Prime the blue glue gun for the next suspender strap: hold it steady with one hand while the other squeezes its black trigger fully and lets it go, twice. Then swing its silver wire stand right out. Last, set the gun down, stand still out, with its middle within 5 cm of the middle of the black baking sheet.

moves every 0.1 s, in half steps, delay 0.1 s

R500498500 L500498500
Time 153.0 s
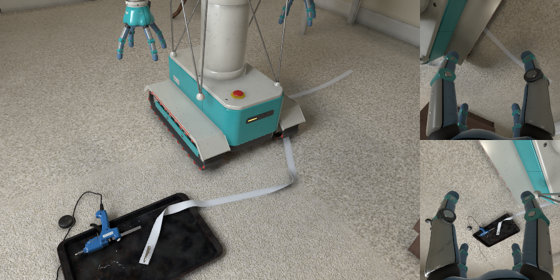C540 R454605479503600492561492421126t500427623i572500623m500572623r428500623e414511529 L585605556506600493461509592126t500572623i572500623m500428623r428500623e559511615

R500502500 L500502500
R499514503e499510494 L499514503e507510496
R499530503503500501500e499522489 L497530504501500502500e511522495
R499544503e500532487 L498544501e512532492
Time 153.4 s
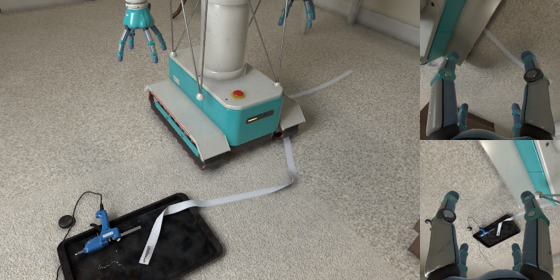C540 R454609479502600493561493421126t500427623i572500623m500572623r428500623e414513528 L585609556506600494461508592126t500572623i572500623m500428623r428500623e561513615

R498552501e503536487 L500550500e511538490
R500544500e504532489 L500544500502500499500e507532492
R500536500e504528491 L500538500e506528490
R500536500e504526491 L500536500500500500500e506526490
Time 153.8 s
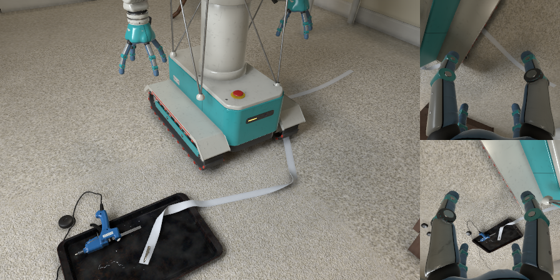C540 R454619480502600494561494421126t500427623i572500623m500572623r428500623e415520525 L585619556506600494461507592126t500572623i572500623m500428623r428500623e562520613

R500536500e504526491 L500536500e507524492
R501536497e506528490 L502536499e506526490
R503532496e506524490 L501532497e506524490
R503522496497500499500e504516491 L503522496497500499500e503514492
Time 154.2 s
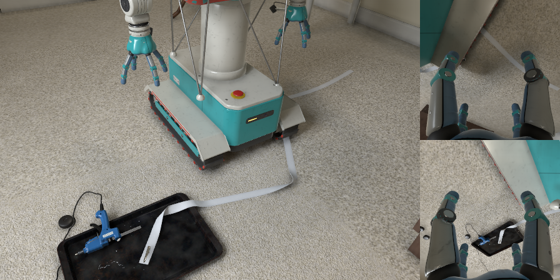C540 R454627479502600493561494421126t500427623i572500623m500572623r428500623e416526523 L585627556506600494461508592126t500572623i572500623m500428623r428500623e564526611

R503508496 L503508496e500506496
Le500502500
hold
hold
